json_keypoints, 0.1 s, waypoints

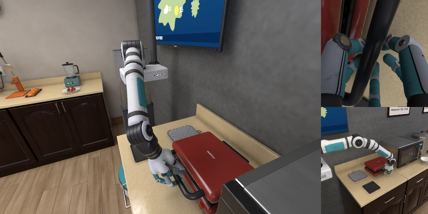R 774 -48 978, 14 42 -90, -58 -70 -42, 32, tips 0 -25 147, 23 -7 147, 14 19 146, -14 20 147, -23 -7 146. Camera 1127 -222 1492, -84 31 -45, 37 93 -5
{"arm": {"points": [756.7, -98.6, 1085.8, 788.9, -30.2, 988.9, 758.5, -66.8, 967.2], "thumb": [0.0, -24.8, 146.5], "index": [22.5, -7.3, 146.8], "middle": [14.0, 19.1, 146.4], "ring": [-13.9, 19.5, 146.8], "little": [-23.0, -7.4, 146.4]}}

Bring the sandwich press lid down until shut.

{"arm": {"points": [756.4, -101.5, 1091.5, 799.6, -19.8, 1002.6, 747.1, -82.9, 965.0], "thumb": [0.0, -45.7, 146.3], "index": [41.7, -13.7, 146.7], "middle": [25.3, 35.5, 146.3], "ring": [-25.3, 35.5, 146.8], "little": [-41.0, -13.9, 146.3]}}
